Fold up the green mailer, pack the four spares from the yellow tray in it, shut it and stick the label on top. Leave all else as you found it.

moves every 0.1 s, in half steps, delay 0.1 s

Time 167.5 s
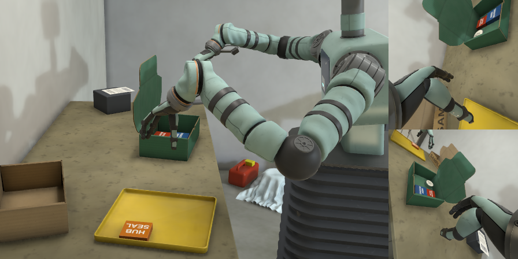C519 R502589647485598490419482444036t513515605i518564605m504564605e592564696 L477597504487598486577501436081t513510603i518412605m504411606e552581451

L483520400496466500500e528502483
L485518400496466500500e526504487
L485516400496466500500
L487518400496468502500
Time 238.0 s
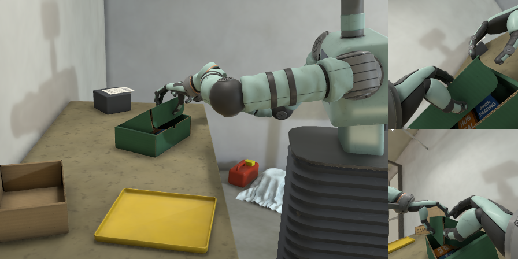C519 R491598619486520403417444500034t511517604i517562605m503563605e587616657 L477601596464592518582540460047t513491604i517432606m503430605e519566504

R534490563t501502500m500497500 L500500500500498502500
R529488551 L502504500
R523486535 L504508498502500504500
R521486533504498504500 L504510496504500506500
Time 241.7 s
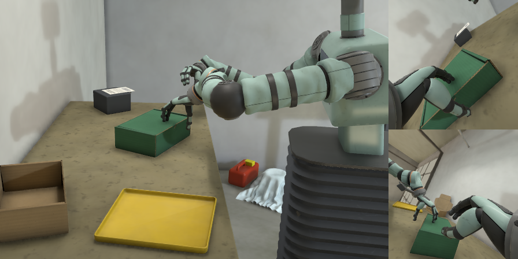C519 R495594641490560421441432456029t513519604i518560605m504560605e580601672 L486613591485598508588517456070t513501605i517420605m504417605e520567502

L500488498500502500500m500503500
L496480492498506500500m500503500
L492474486496510498500
L481470479496516494500
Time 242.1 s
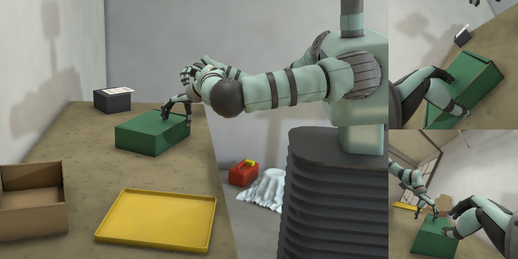C519 R495594641490560421441432456029t513519604i518560605m504560605e580601672 L485611590485599507587517453068t513501605i517421605m504420605e519566501

L473468473494524492500e497462474
L467468467492528492500
L465470463492530492500
L463470461490532492500
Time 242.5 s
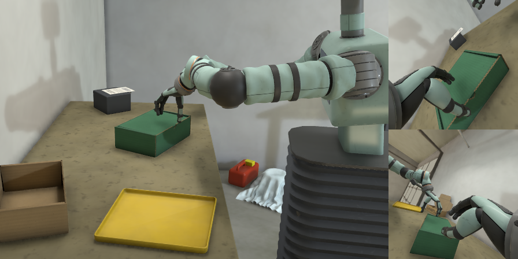C519 R495594641490560421441432456029t513519604i518560605m504560605e580601672 L478604583493600503575508434068t513501605i517421605m504421606e519557494

L463468463490534492500
L463470463492534492500
L465470463492532492500
L465470463490532492500
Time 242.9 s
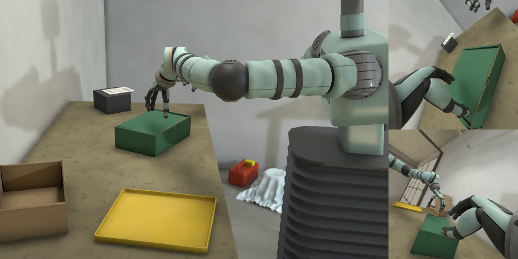C519 R495594641490560421441432456029t513519604i518560605m504560605e580601672 L470599576498600498559500419068t513501605i517421605m504421606e519553492

L465472465490532492500
L469474467490530494500
L473476471492526494500
L481482479494520496500
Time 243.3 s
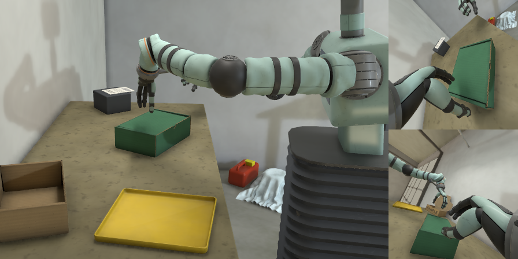C519 R495594641490560421441432456029t513519604i518560605m504560605e580601672 L463593568503600491539491408068t513501605i517421605m504421606e519552496

L490488484496512498500
L496492492498506500500
hold
L504498498500500500500
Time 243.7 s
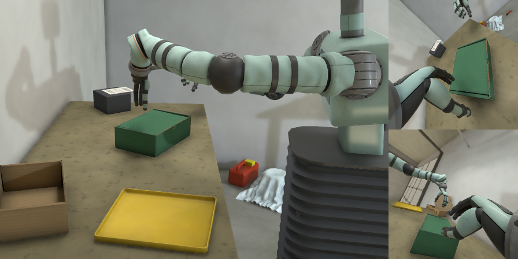C519 R495594641490560421441432456029t513519604i518560605m504560605e580601672 L460591566504599488531488406068t513501605i517421605m504421606e518551500

L504498498
B500499500
B502493503
B505481509
B508468516
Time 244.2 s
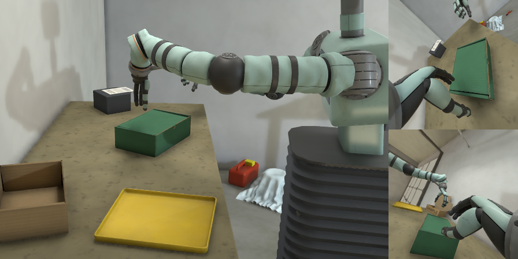C519 R495594641491561421442432455029t513519604i518560605m504560605e579601676 L460591566504599489531488406068t513501605i517421605m504421606e518551503

B511456521
B514448525
B516443527
B516442528
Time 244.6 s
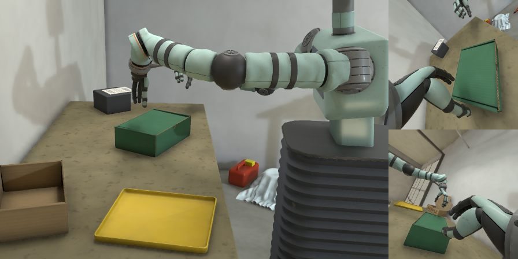C519 R488594652496560420444432452029t513519604i518560605m504560605e571601689 L458591575505599489537488408068t513501605i517421605m504421606e520551513

B515445527
B513450524
B511459520
B508470514
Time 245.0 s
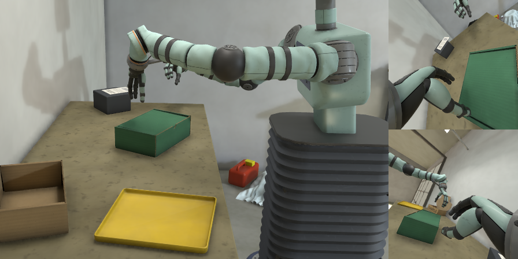C519 R477594668503560420449432447029t513519604i518560605m504560605e555601713 L454591588506599489545488411068t513501605i517421605m504421606e521551532

B505483508
hold
hold
hold
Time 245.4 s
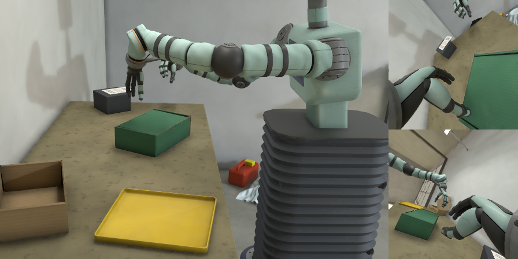C519 R474594671505560420450432446029t513519604i518560605m504560605e552601716 L452591591506599489547488412068t513501605i517421605m504421606e521551535

hold
hold
hold
hold
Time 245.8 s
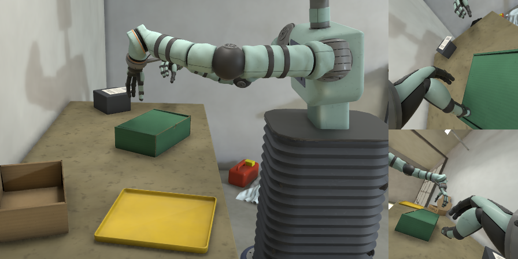C519 R474594671504560420450432446029t513519604i518560605m504560605e552601716 L453591590506599489547488412068t513501605i517421605m504421606e521551536

hold
hold
hold
R500498500502498504500
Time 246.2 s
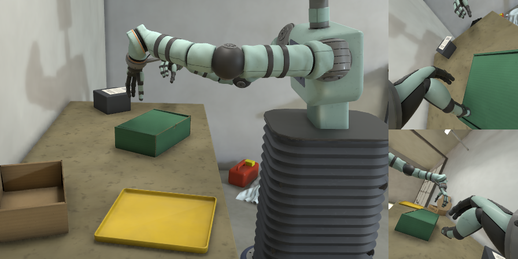C519 R474594671504560420450432446029t513519604i518560605m504560605e552601716 L453591590506599489547488412068t513501605i517421605m504421606e521551536

R498498502506496506500
R498500504512494512500
R496500504516490516500
R494500506521488519500
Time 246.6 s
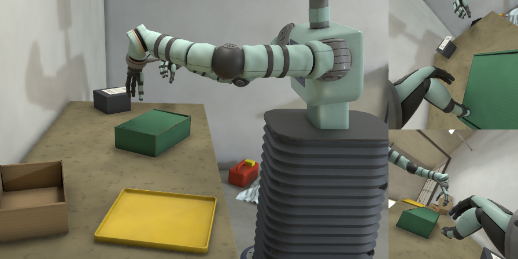C519 R473595672503565424457433440029t513519604i518560605m504560605e550599716 L453591591506599489547488412068t513501605i517421605m504421606e521551536

R492500506523486521500
R492502508523486521500
R492502508523486523500
R492502506523486523500
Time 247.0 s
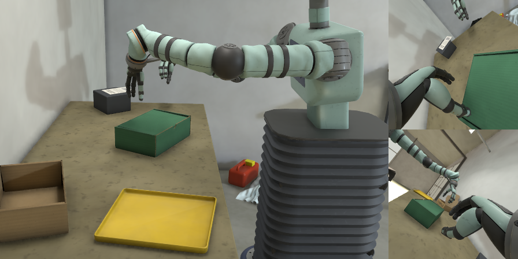C519 R471596674500576435472437427029t513519604i518560605m504560605e546595716 L453591591506599489547488412068t513501605i517421605m504421606e521551536

R492502506523486521500
R492504506525486521500
R494504508525488523500
R494502508523488523500
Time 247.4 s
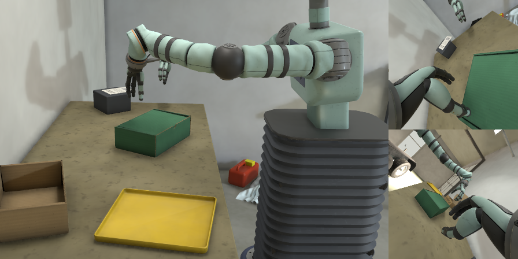C519 R469598676492585448491448415029t513519604i518560605m504560605e542590716 L453591591506599489547488412068t513501605i517421605m504421606e521551536

R494502506523486521500
R492504506523486521500
R492504506523486523500
R494504506523486523500
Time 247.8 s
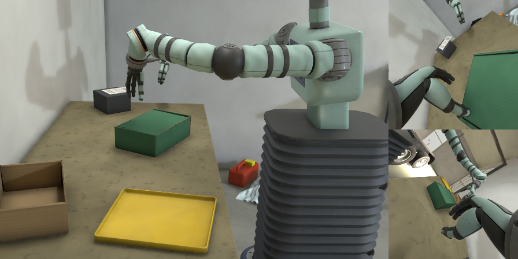C519 R466600679480591464510465407029t513519604i518560605m504560605e539587715 L453591591506599489547488412068t513501605i517421605m504421606e521551536

R494502508523486521500
R494502508523486521500
R494504506523486523500
R494506506523486523500
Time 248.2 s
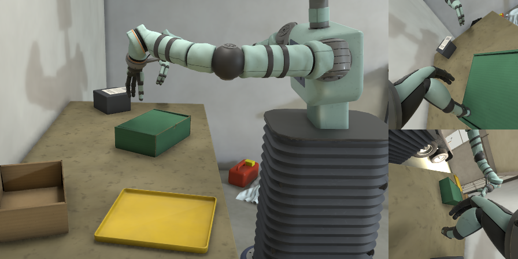C519 R464602681469592475523482404029t513519604i518560605m504560605e538586715 L453591591506599489547488412068t513501605i517421605m504421606e521551536

R494506508523488521500
R494504508523488521500
R494504508523486521500
R494506506523486523500
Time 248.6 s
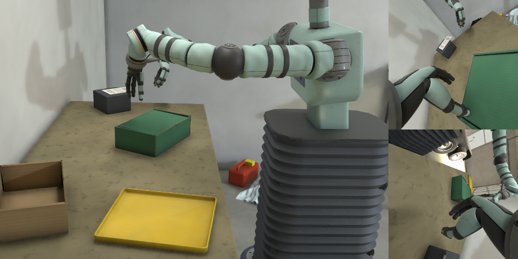C519 R461604683454588488535506407029t513519604i518560605m504560605e538587714 L453591591506599489547488412068t513501605i517421605m504421606e521551536

R494506508523486523500
R494506508523486521500
R494506508523486521500
R492506508523486523500
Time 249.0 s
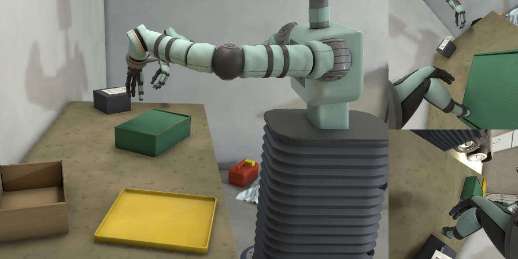C519 R459605685442581496542525413029t513519604i518560605m504560605e539589714 L453591591506599489547488412068t513501605i517421605m504421606e521551536

R492504508523486523500e504518486
R492502508523486521500
R492502508523486521500
R490500508523486523500
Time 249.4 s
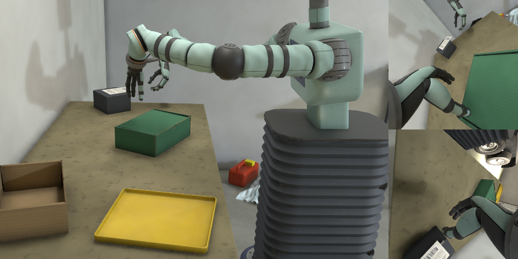C519 R456607688429570502544547424029t513519604i518560605m504560605e541592712 L453591590506599489547488412068t513501605i517421605m504421606e521551536

R490500508523486523500
R490500508521486523500
R488500508521486523500
R488500508523486521500
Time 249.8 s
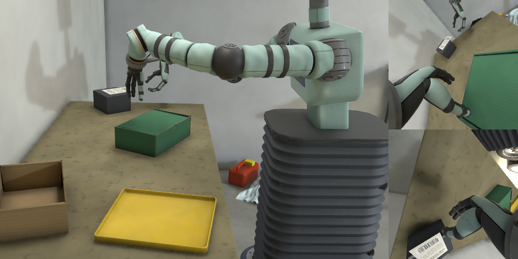C519 R453607690416554504541569440029t513519604i518560605m504560605e544596712 L453591590506599489547488412068t513501605i517421605m504421606e521551536

R490500508523486521500
R490500510523486523500
R490500510521486523500
R488500508521486523500
